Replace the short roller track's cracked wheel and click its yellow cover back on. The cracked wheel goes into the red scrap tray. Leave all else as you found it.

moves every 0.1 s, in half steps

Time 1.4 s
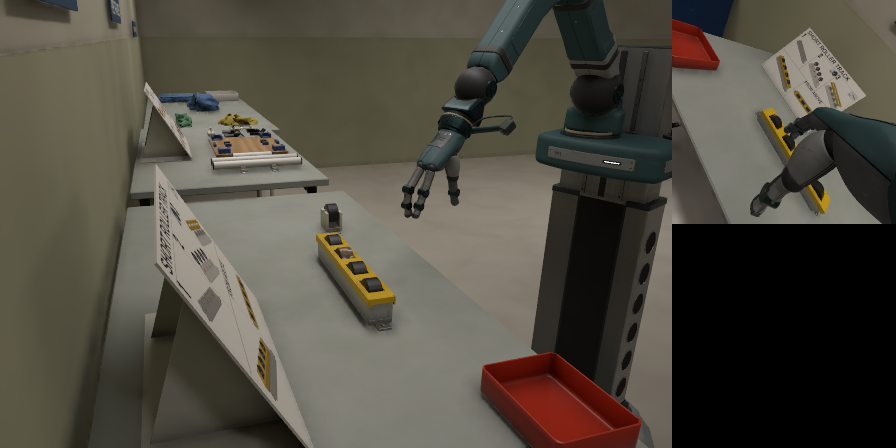C519 R543572492500600500424500435096t515488623i521606624m504606625e614462557

Rt500501500i500499500m500499500
R488504499498504500500t500512501i500488501m500488500
R469508499497510497500t500512501i500486501
R445516499495516497500t500514501i500487500m500488500
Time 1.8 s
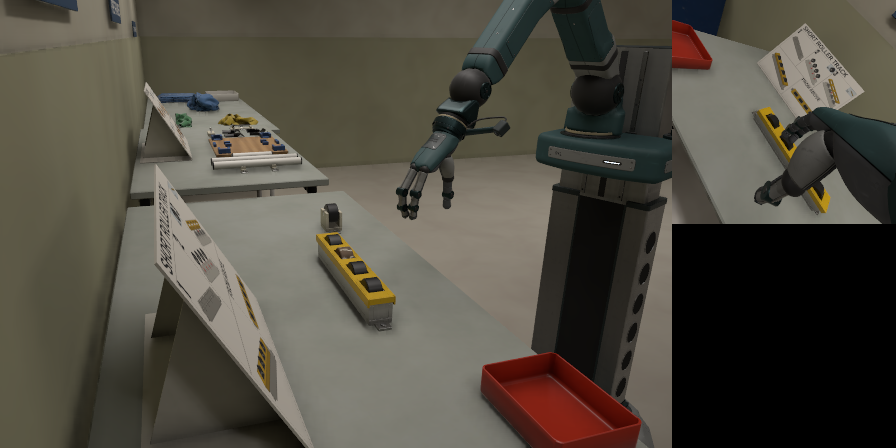C519 R539573491501600499421500439080t515499624i521593625m504595625e612464556

R422524500491522496500t500505500i499500500m500499500
R407530501489528493500t500514501i500492501m500495500
R399532501487530493500t500504500i500496500m500495500
R397530500487528495500i500497500m500495500
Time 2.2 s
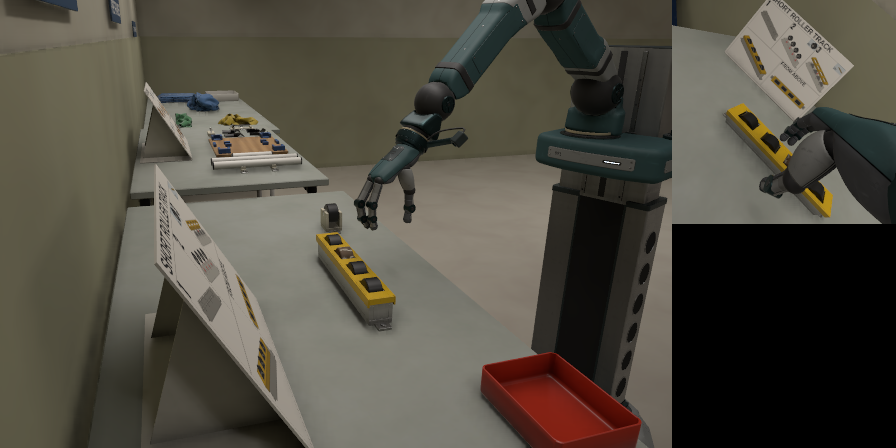C519 R519579491505599490410500456064t515509625i521586626m504589625e602474553

R401528501486526497500t500502500i500500499
R419524502488522497500t501519498i500489499m500493499
R440520502490518498500t500501500i500499500m500499500
R465510502t500494500m500499500
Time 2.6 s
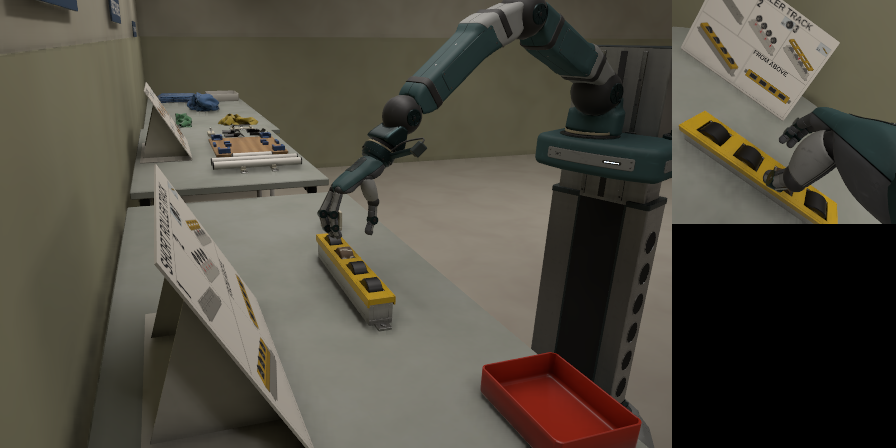C519 R504584490506598482405501469053t515516625i521583625m504586625e592486552

R485504503
R495500503
hold
Rm500499500
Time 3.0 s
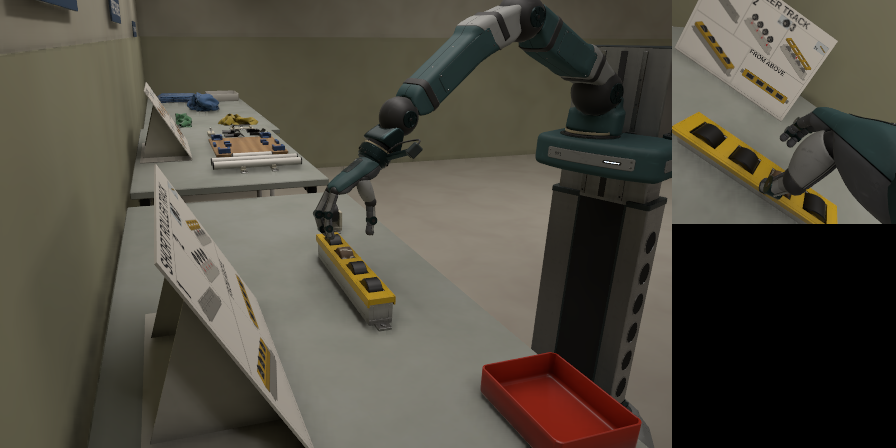C519 R503584491506598482405500470063t515508625i521586626m504586625e591488552

R500512500t500503500i500498500
R502530500t501515499i500491500m500495500
R502548500t500507500i500496500m500497500
R500556500t501518498i500488499m500493499
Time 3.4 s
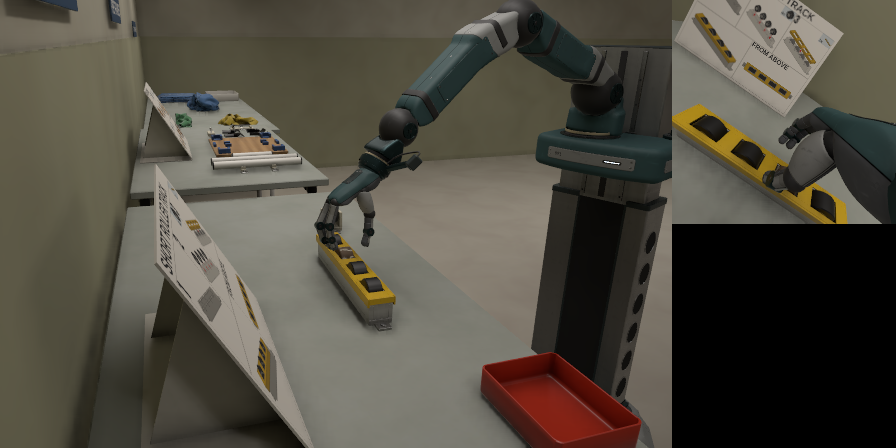C519 R504591491506598482405500470048t516518624i521580626m504582625e590490551

R500556500t499492500i500504500m500501500
R500546500
R500530500
hold
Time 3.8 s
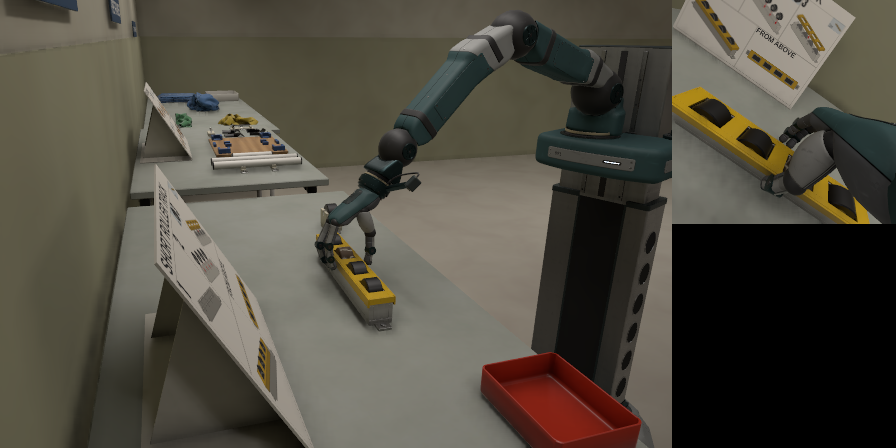C519 R504599491506598482405500470058t515510624i521583626m504583625e588496550

Rm500501500
Rt500502500i500499500m500499500
Rt500506500i500495500m500495500
hold
Rt500505500i500495500m500495500
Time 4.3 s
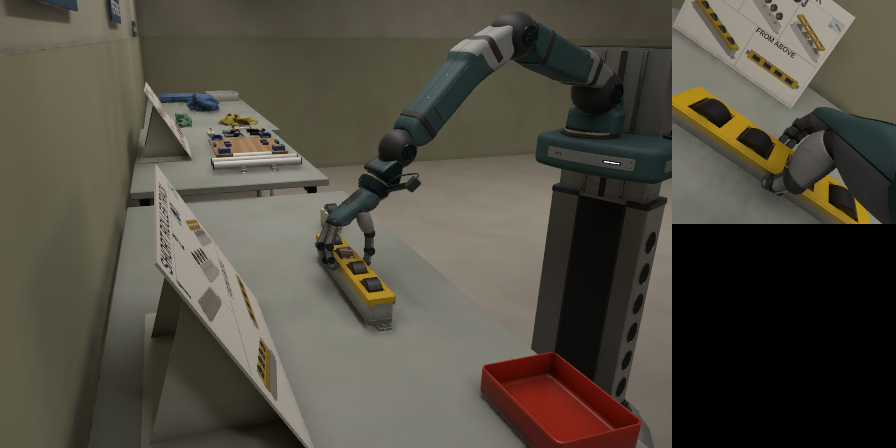C519 R503599491505598482405500470051t515514625i521580626m504580625e588496550

Rt500504500i500495500m500495500
Rt500499500i500494500m500495500
Ri500498500m500499500
Rt501516497i500491498m500496498
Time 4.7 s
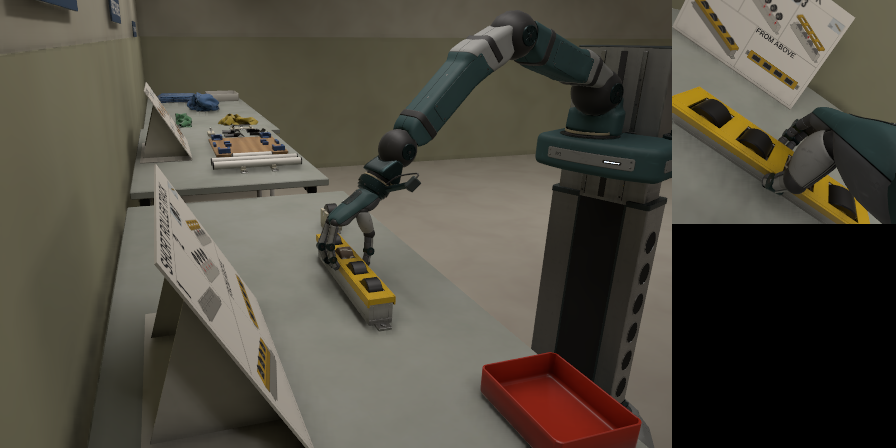C519 R503599491505598482405500470045t515515624i521575626m504576625e588496550

Rt503532492i500482495m500491497
Rt504541486i499475492m500487496
Rt504539488i499475493
Rt504540487i499473492m500486496
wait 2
R500488502
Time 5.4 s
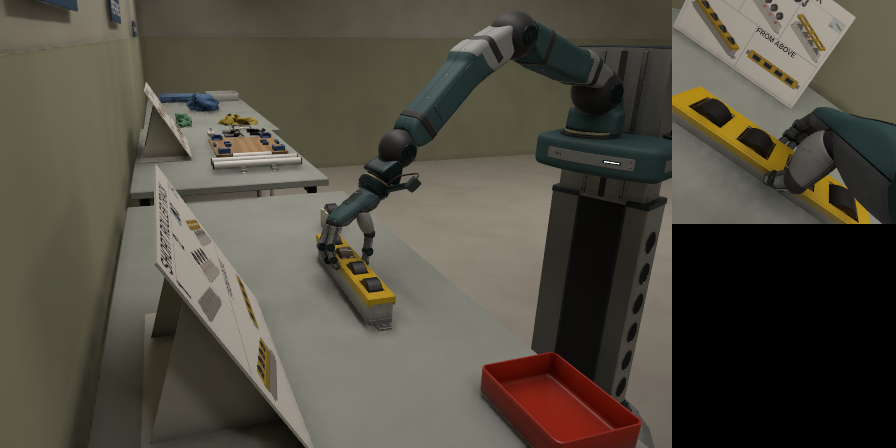C519 R504599490506598482405500469043t515517624i520575625m504575625e588496550

R500476502500502500500
R500464502
R500470502
R500484500
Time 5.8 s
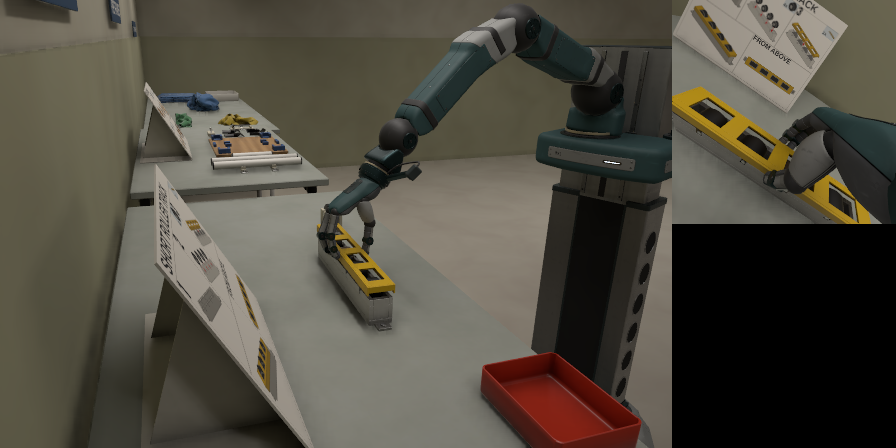C519 R503593491506598482405500470043t515517624i520575625m504575625e589493550

hold
R500498500500500500500
hold
R501498502t504537488i500475493m501487497
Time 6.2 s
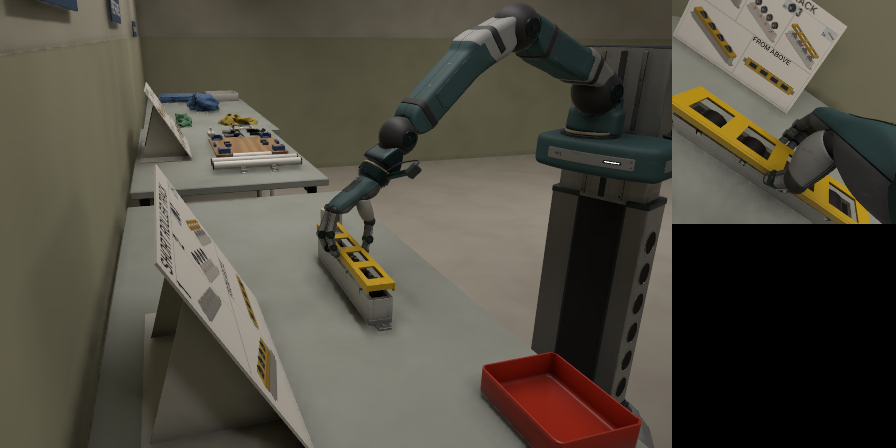C519 R503593491506598482405500470043t515517624i520575625m504575625e589493551

R509486506t503531491i500480495m501489497
R520474513t502526493i500483496m501491498
R543474529t502523495i500485497m500492498
R566484544502498500500t502521496i500486498
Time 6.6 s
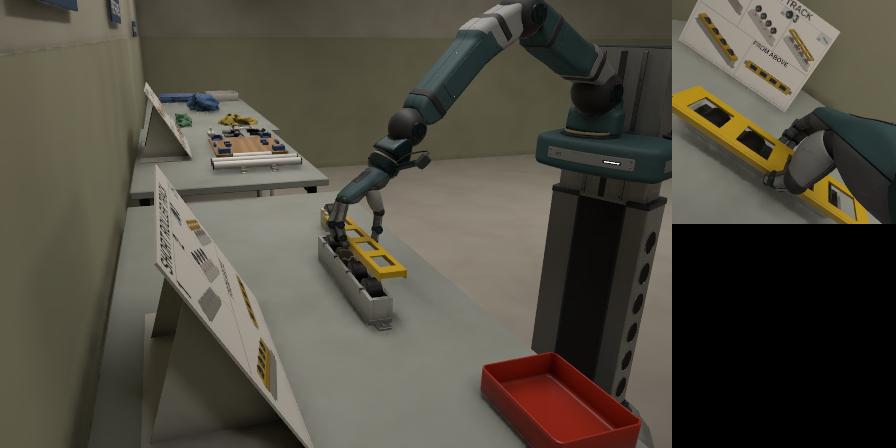C519 R508589494505598482405500470043t515517624i521575625m504575625e592486553

R578502551t502520497i499487498m500493499
R578524551t501519497i499488498
R559552539t501518497i499489498m500494499
R536572523502498499500
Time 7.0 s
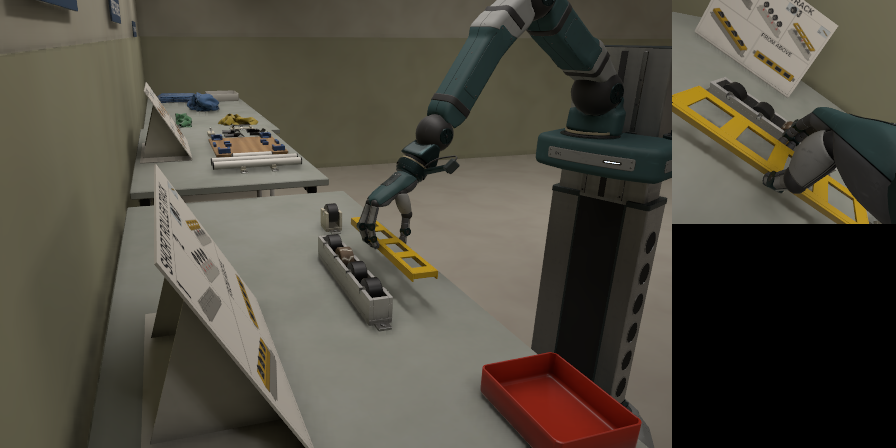C519 R524596504505598483405499469044t515516625i521575626m504575625e597477556

R516570510t501517497i500490498
R505554503
R500536500
R500526500t501512498i500492499m500496499
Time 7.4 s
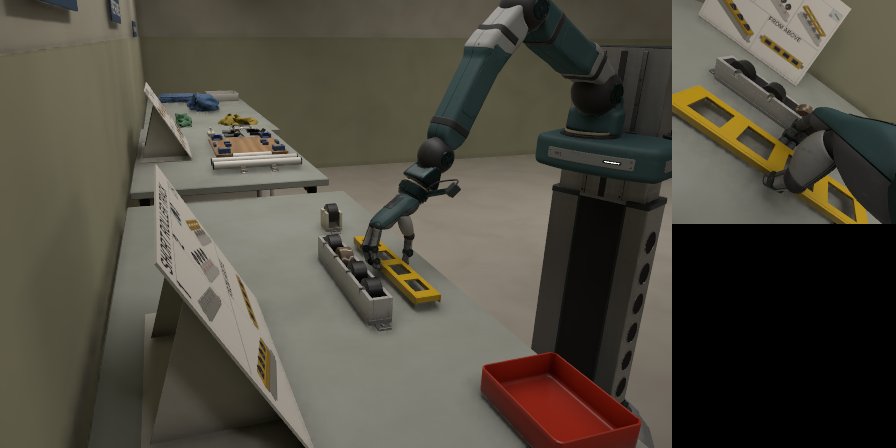C519 R525606505505598484405500469044t515516624i521575626m504575626e593484553

R500516500t500504500i500497500m500499500
Rt500499500i500501500m500501500
Rt500497500i500503500m500503500
Rt500496500i500505500m500505500
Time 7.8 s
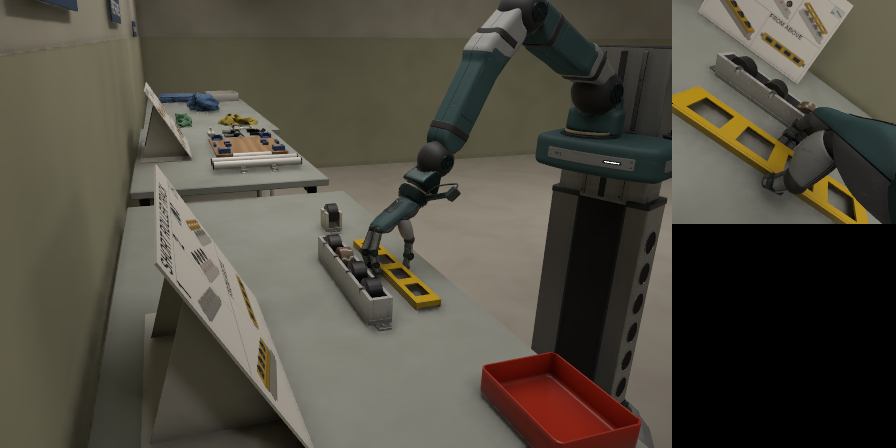C519 R525608505505598483405500469049t514514625i521577626m504578626e592485553

Rt500494500i500507500m500507500
Rt501497500i500505500m500505500
Rm500502500
Rt500501500
Rt500501500
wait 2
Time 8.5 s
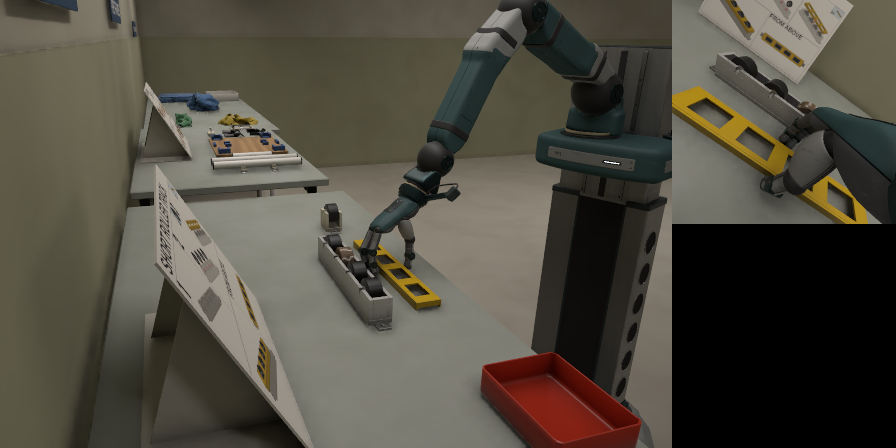C519 R525608505505598483405500469057t515511625i521583626m504583626e592485553

R500478500
R500454500
R498424500
R488408497t500506500i500495500m500494500
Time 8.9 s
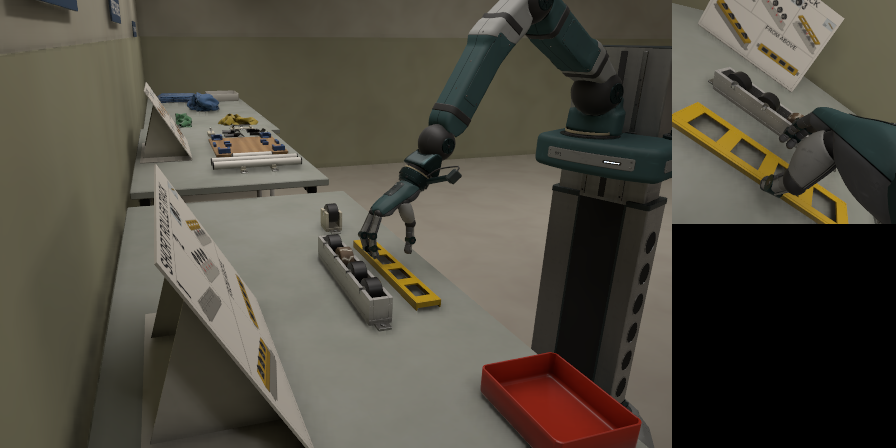C519 R524596505505598483405500469057t515511625i521583626m504583626e596479555

R457418490502502500500t500501500i500499500m500499500
R424442484t500506499i500496499m500498499
R404476479t500504500i500495500m500494500
R402500479502502500500t500504500i500495500m500495500
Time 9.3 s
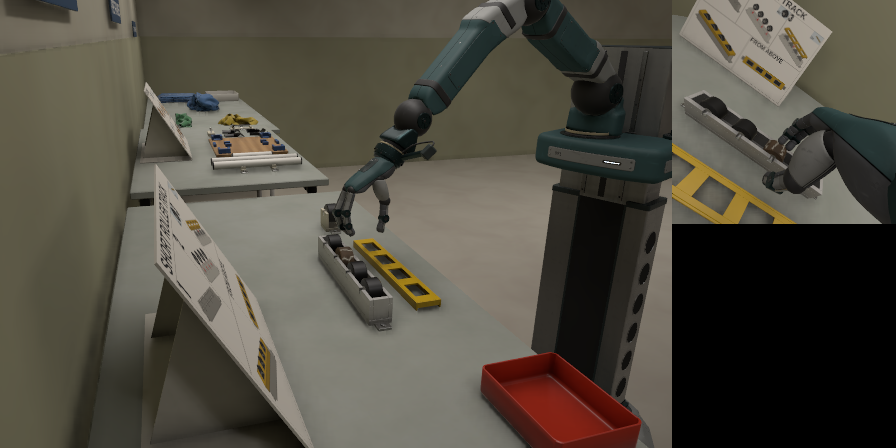C519 R509586501505599485405500470045t515517624i521577625m504577625e595479556

R428526485502500500500t500504500i500495500m500495500
R459542492t500504500i500496500m500497500
R482546498500500502500m500498500
R494538501t500508499i500494499m500496499
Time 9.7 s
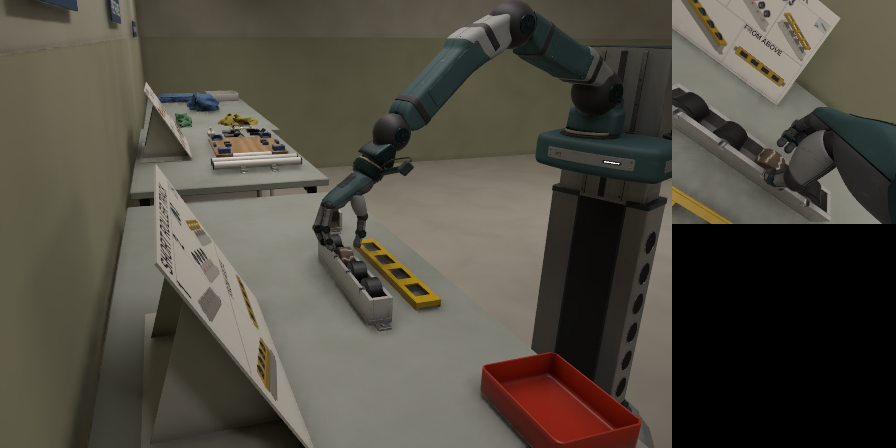C519 R501594500505599486405501470037t515521624i521572625m504573625e588491554

R500524500t500502500i500498500m500499500
Rt500499500i500501500
hold
hold
Rt500504500i500495500m500495500
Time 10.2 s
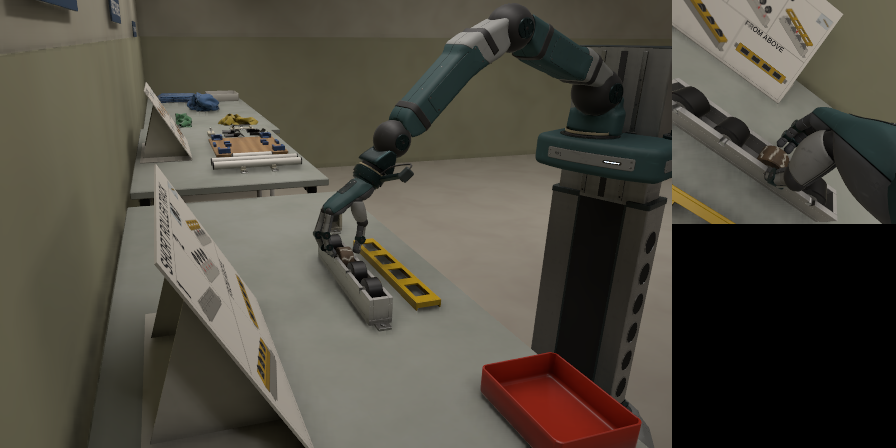C519 R501596500505599486405500470036t515521624i521572625m504572625e587493554

Ri500495500
Rt500504500i500495500m500495500
Rt500504500i500495500m500499500
Ri500495500
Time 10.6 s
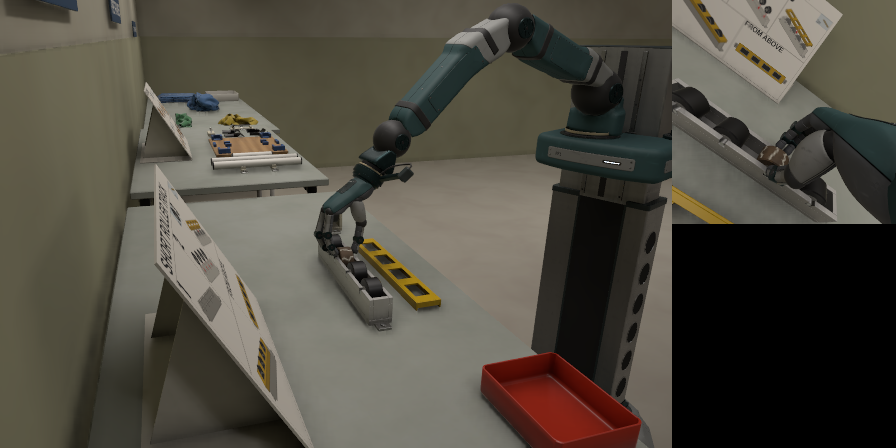C519 R501596500504599485405500470026t515526624i521566625m504569626e587493554

Rt500504500i500495500m500500499
Rt500505499i500496499m500496499
Rt501513496i499492497m500493498
R500498500t502519494i499488495m500491497
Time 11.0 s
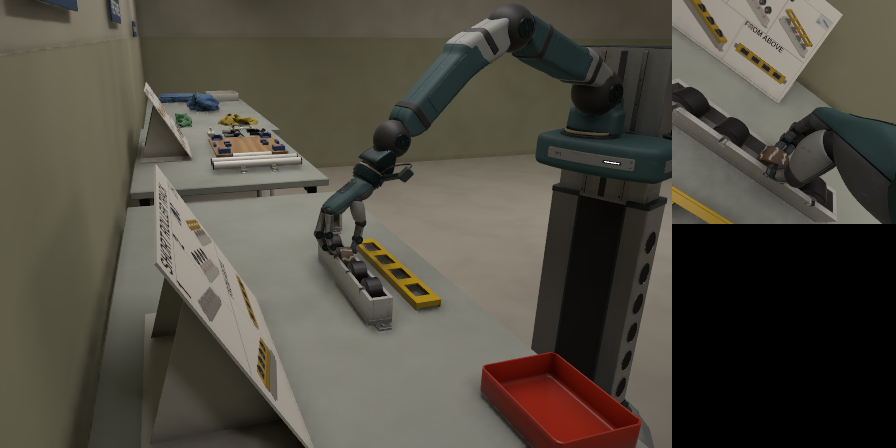C519 R501596500504599485405500470024t515528624i521564626m504569626e587493554

R502482500
R502462500t501517495i500487496m500491497
R502444499t501517495m500495499
R506436493500498502500
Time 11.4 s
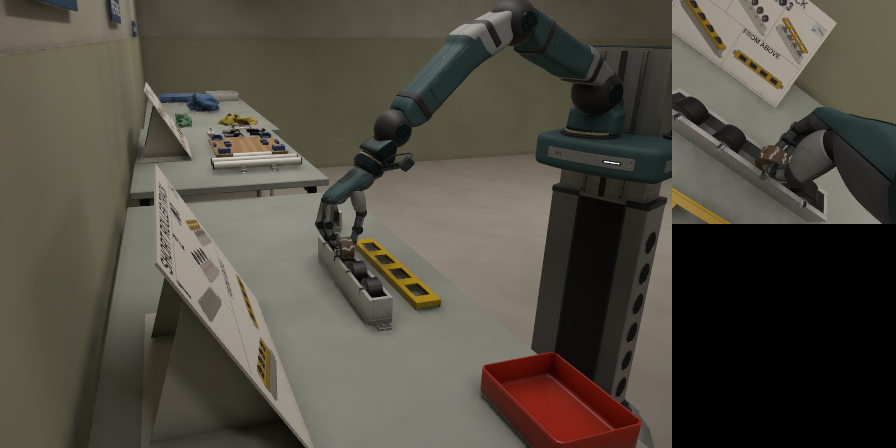C519 R501589500504599485405500470021t515529624i521564625m504565625e589489555

R519432472497490512500
R535438447493484519500
R547460431492480525500
R553480424491478529500
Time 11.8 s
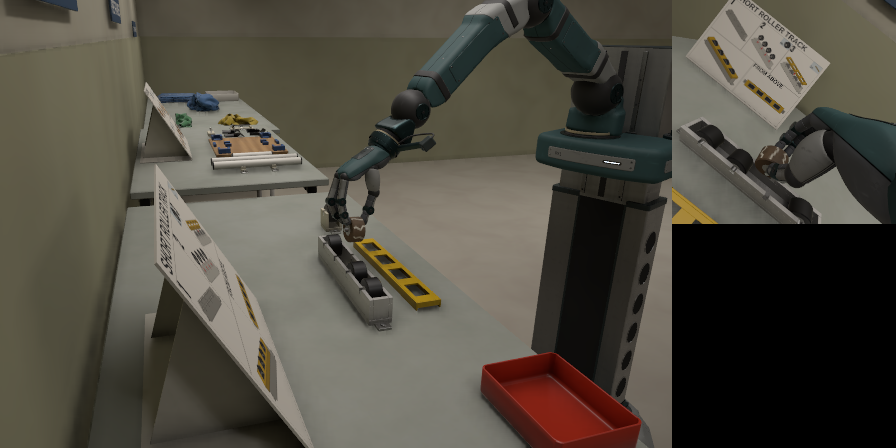C519 R507577490494598482409487461021t515529624i522564625m504565625e596480553

R556494421489478528500
R557498417487478528500
R560502411487478528500
R563502408488478526500
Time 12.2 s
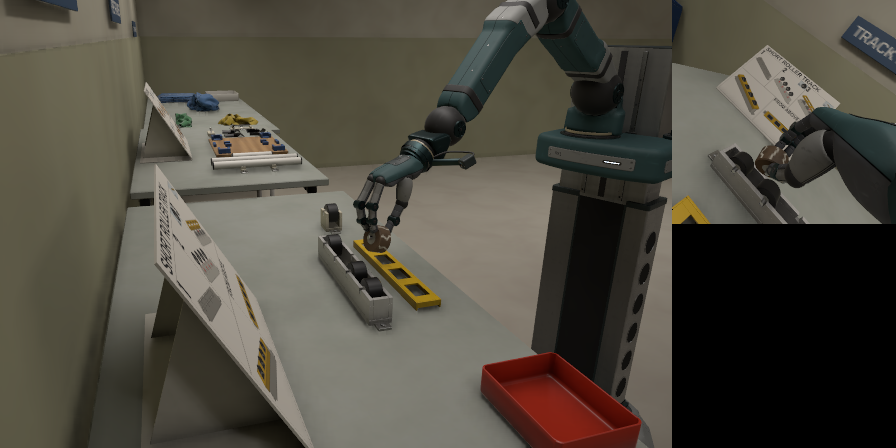C519 R518576473477593472421465449021t515529624i522564625m504565625e601479547

R563504406488478524500
R564504404488478524500
R564506404489478522500
R563506406490480518500
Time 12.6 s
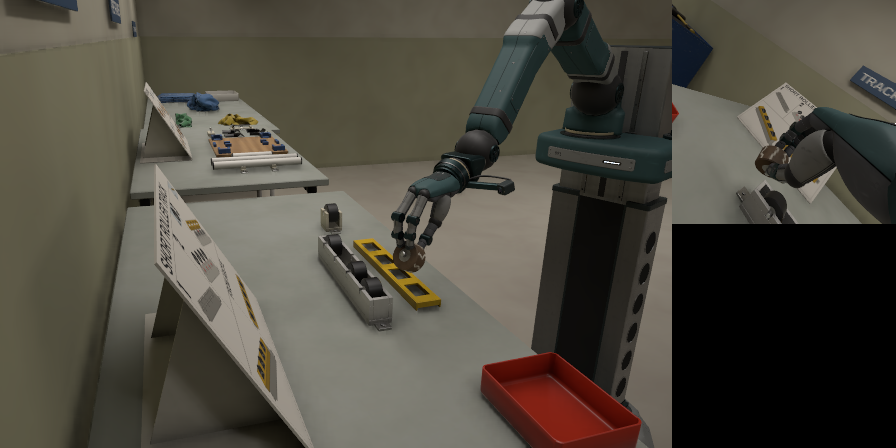C519 R530577453467586460438449441021t515529624i522564625m504565625e605484538

R563508406490482516500
R563510406490482514500
R561510406491482512500
R561510406491484510500t502518495i499487496
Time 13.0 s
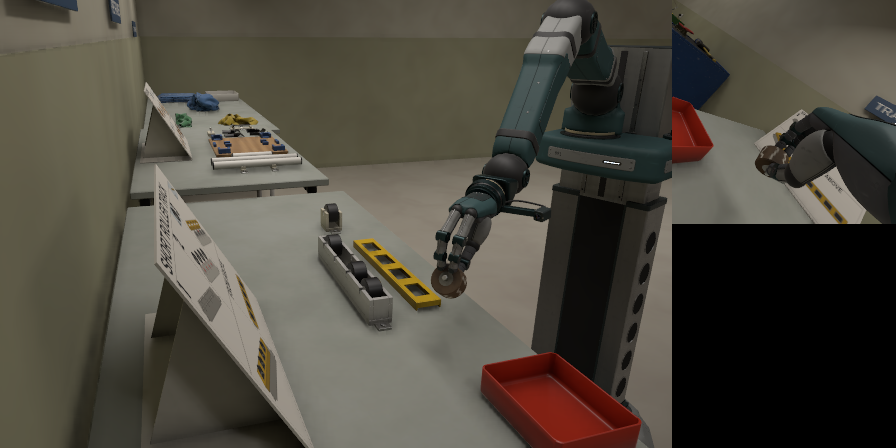C519 R542579433464579450452439437021t515529624i522564625m504565625e609492529

R561512406492484508500
R561514406494484507500
R561514408495486503500
R559514407498486501500
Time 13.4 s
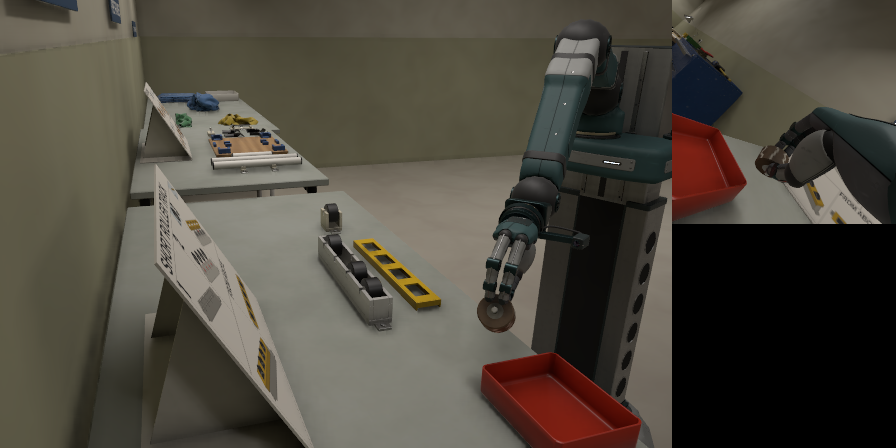C519 R555581413467575443462434435021t515529624i521564625m504565625e614503521

R556514410498486501500
R552514418498488501500
R542510434498490500500
R529506455
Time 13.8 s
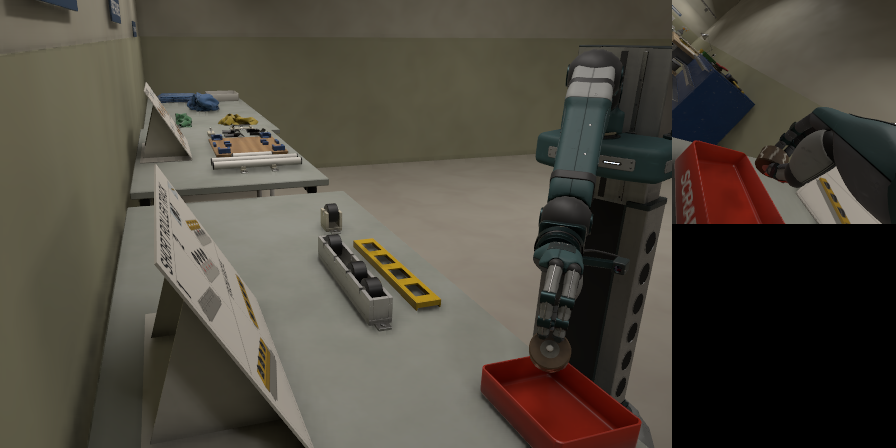C519 R566584396471575440468434433021t515529624i521564625m504565625e619516515

R515502479500496500500
R506500493
hold
R500500500498500500500
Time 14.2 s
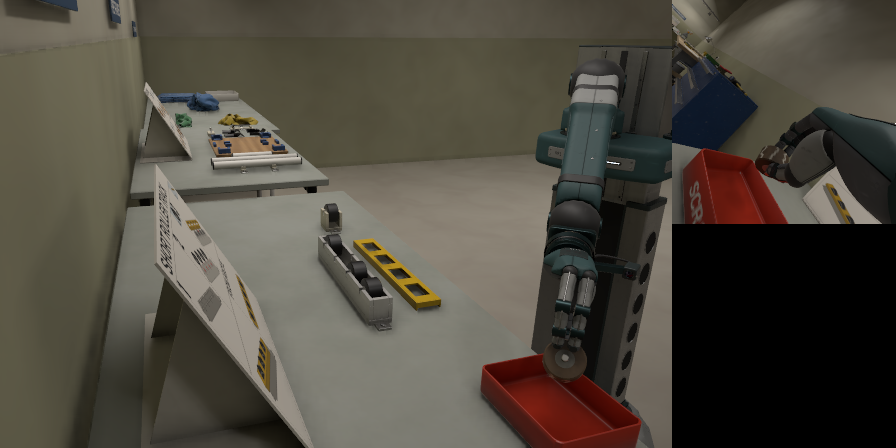C519 R568585393472575440469434432021t515529624i521564625m504565625e620518514

hold
hold
R500520500
R500542500
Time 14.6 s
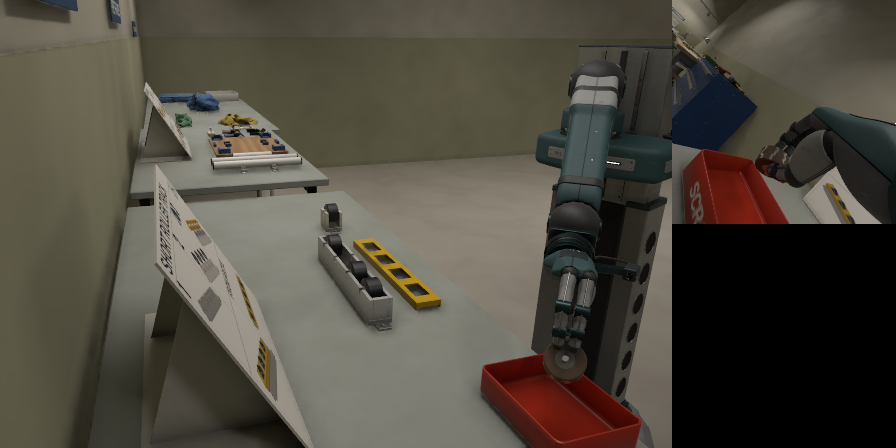C519 R568586393472574439469433433021t515529624i521564625m504565625e619520514

R500558500
R500560500
R500550502t503518494m501496499
R500536502t502514496i499490497m501497499
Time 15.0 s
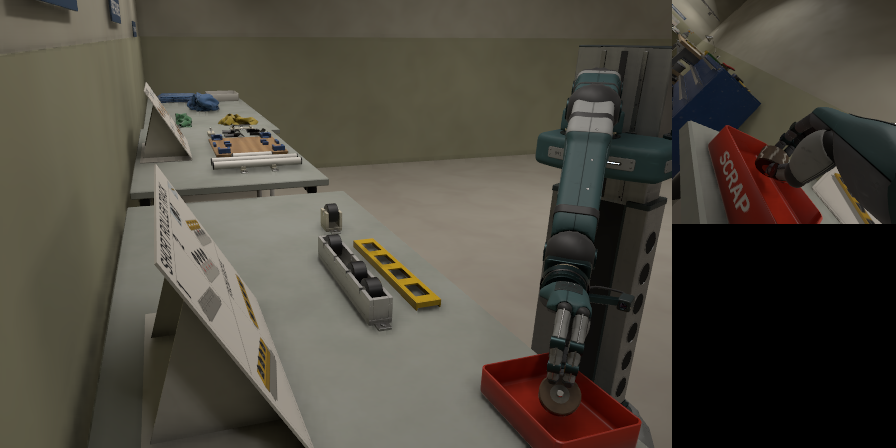C519 R568598393472575439468433432021t515529624i521564625m504565625e619531514

R500518500t501505499i500497499m500499500
Rt500499500i500501500m499501500
Rt500497500i500503500m499503500
Rt500495500i500505500m500505500
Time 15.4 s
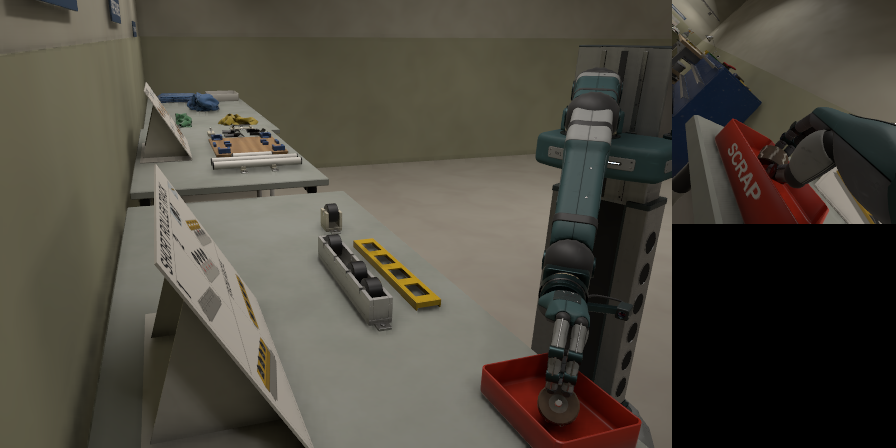C519 R568600393472574439469433433025t515527624i521566625m504567625e619534514

Rt500492500i500508500m500507500
Rt500494500i500506500m500505500
Rt500497500i500503500
hold
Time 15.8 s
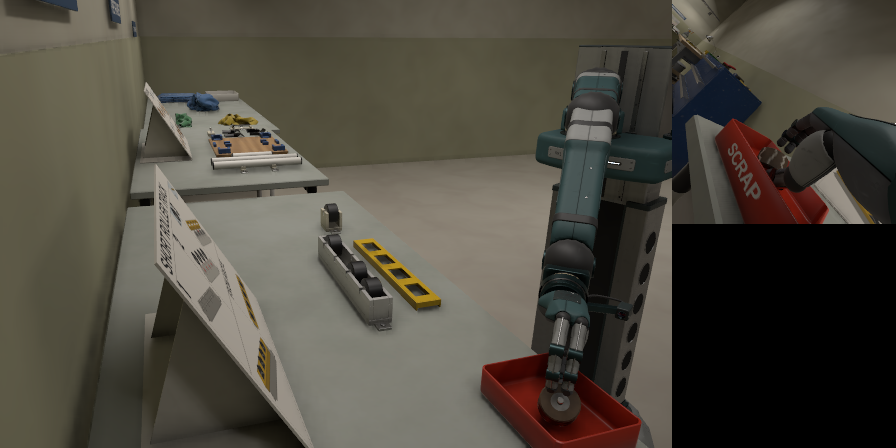C519 R568600393472574439469433433038t515520624i521573625m504573625e619534514

hold
hold
R501480504
R501456506
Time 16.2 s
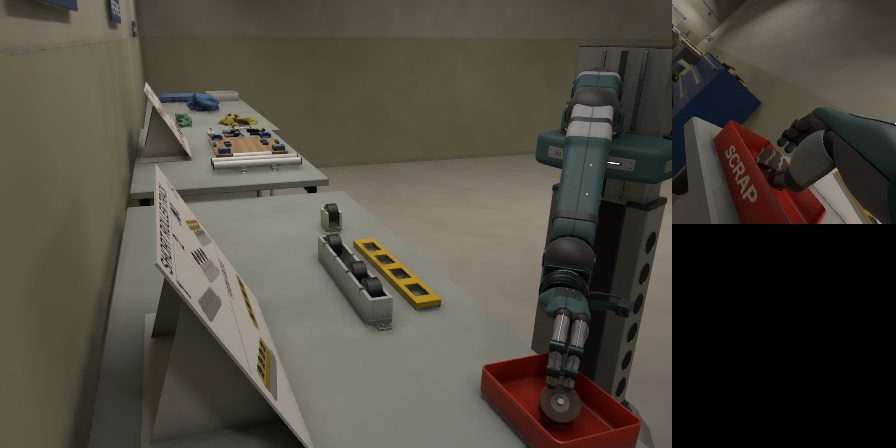C519 R568597393472574439469433433039t515520624i521573625m504573625e619532514

R502426511
R499412520
R490412543502504500500
R478426567502506499500
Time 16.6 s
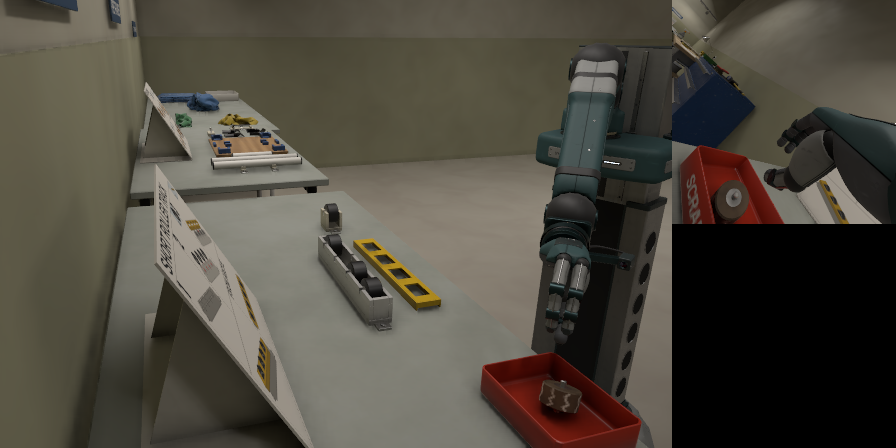C519 R567581400471574440468433433039t515520624i521573625m504573625e619512516

R467448587502510499500
R461470598502512499500
R457488603502512500500
R457498603502514500500
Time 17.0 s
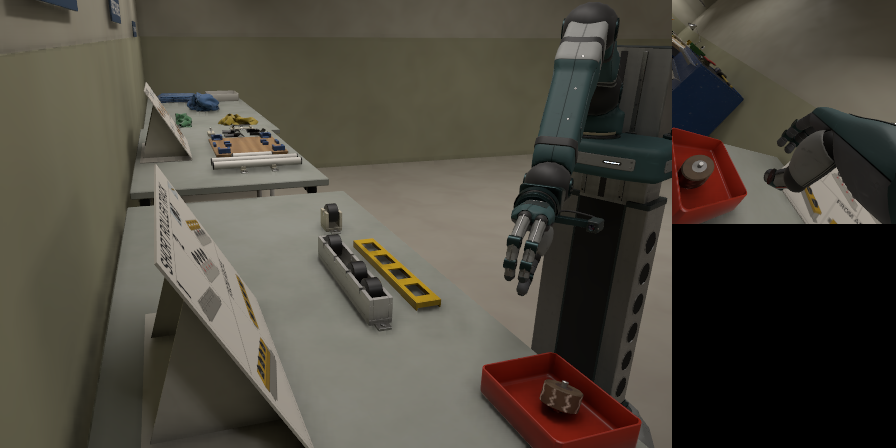C519 R559575420466575443462434436039t515520624i521573625m504573625e616494524

R455502604502514499500
R453502604502514499500
R453502604502516499500
R455502604502516500500
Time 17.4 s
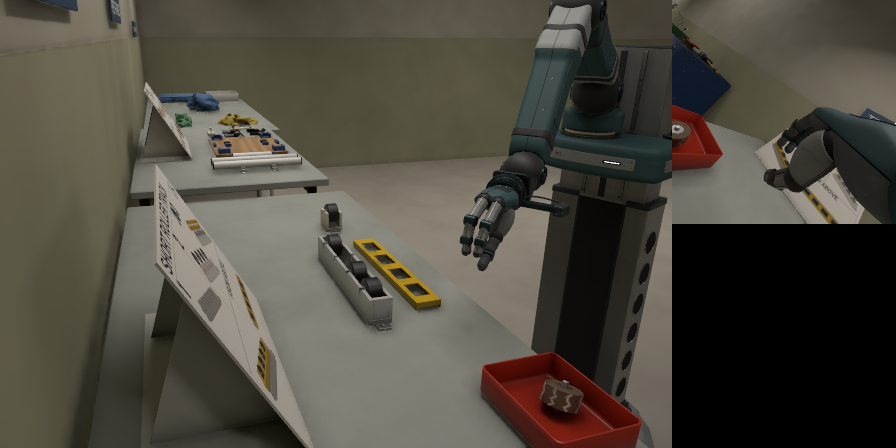C519 R550575441461575447455434439039t515520624i521573625m504573625e613485531

R455502604502516500500
R452502606502516500500
R452502606502518500500
R452500606502518500500
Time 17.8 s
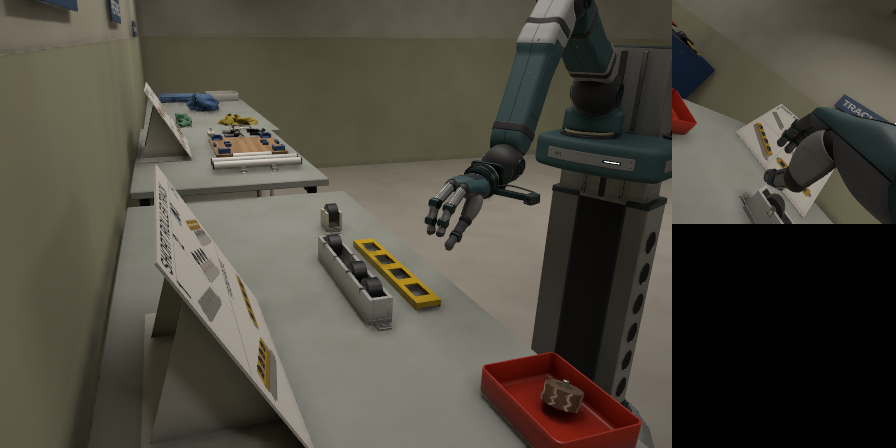C519 R541575463455576453449435444039t515520624i521573625m504573625e608479539

R453500604502518500500
R455502604504518501500
R455502604504518501500
R455502604504518501500
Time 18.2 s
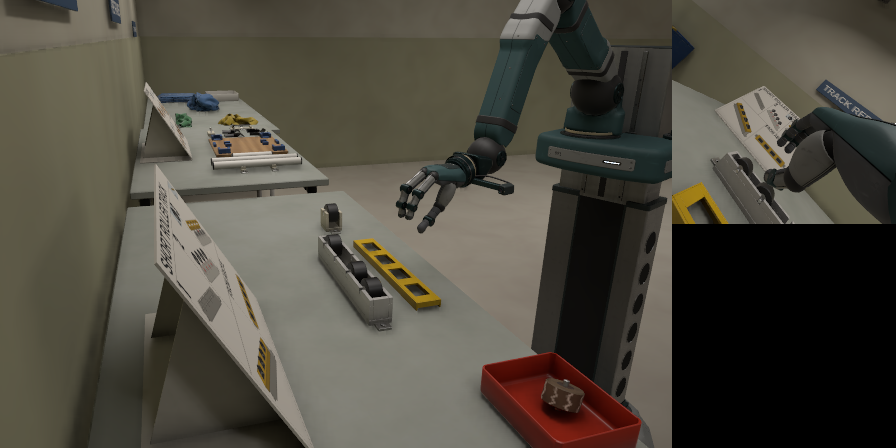C519 R532575485449576460442435450039t515520624i521573625m504573625e604475548

R453500604504518501500
R453500604506518501500
R455500604505518503500
R455500604505518503500
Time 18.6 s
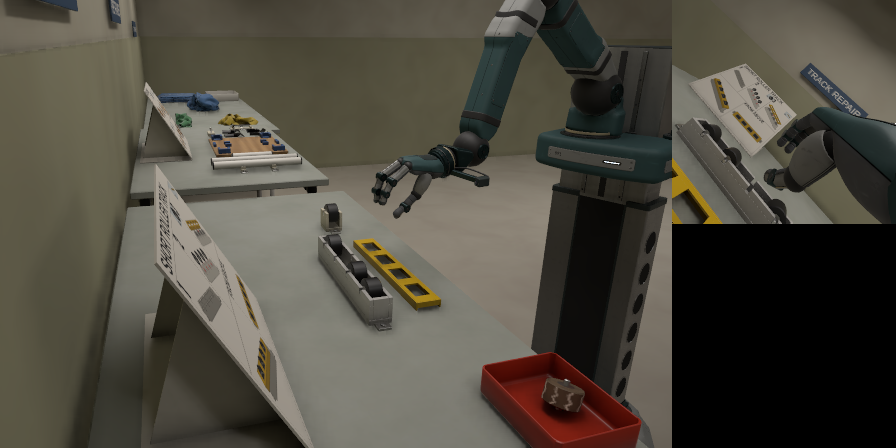C519 R522575506443576470437436456039t515520624i521573625m504573625e600473556

R455502604508518500500
R455504604512518495500
R453506604515518489500
R453510604517518481500
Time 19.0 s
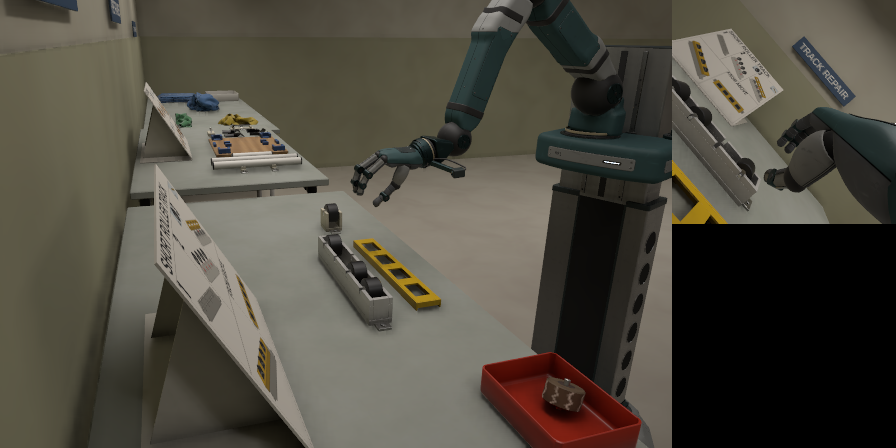C519 R513576528444581484429443459039t515520624i521573625m504573625e598471565

R454510600518518477500
R454512598519516474500
R455514594518514469500
R456516592516514467500
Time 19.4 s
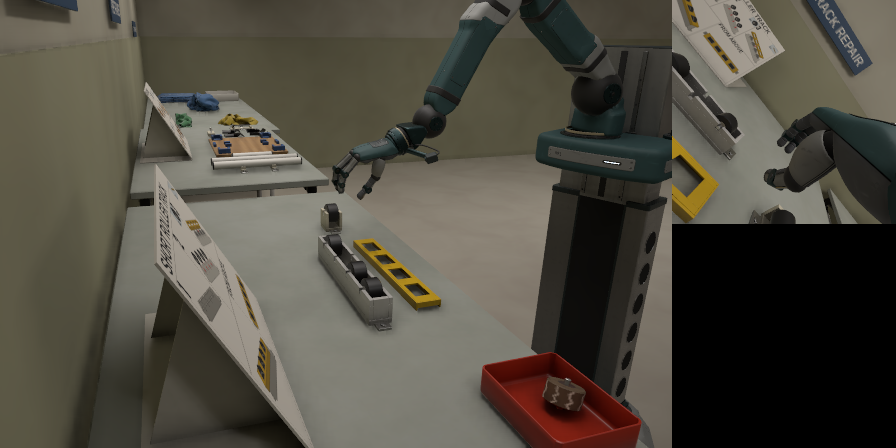C519 R504580548461592500415464462039t515520624i521573625m504574625e597469574

R457516586514512466500
R459516585514512466500
R462514582512510468500
R464514574509510469500
